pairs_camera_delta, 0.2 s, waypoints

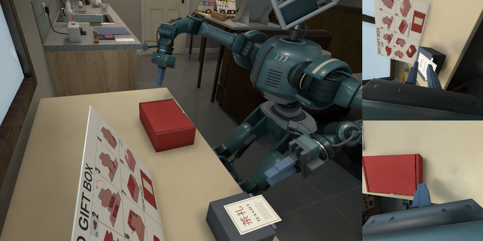R -93 -161 939, -20 93 31, -60 -36 72, 0. L 226 141 549, -85 52 -2, 39 66 64, 22. Base. Camera 1334, 8 -83 -54

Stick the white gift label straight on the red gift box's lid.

R: position x=-14 y=-12 z=+11 rotation rx=-3.7 ry=+10.7 rz=+5.9 grip=+1 | L: position x=+48 y=+20 z=-16 rotation rx=-3.4 ry=-4.3 rz=+6.1
